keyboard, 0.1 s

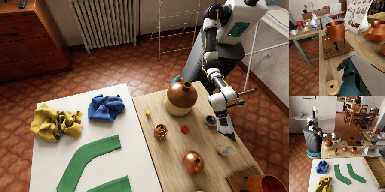R 541 720 219, 71 69 -15, -22 1 -98, 47, tips 15 4 124, 15 89 126, 6 44 75, -10 40 66, -22 39 59. Base. Camera 794, 4 85 53, 100 -5 0

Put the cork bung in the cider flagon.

> f4
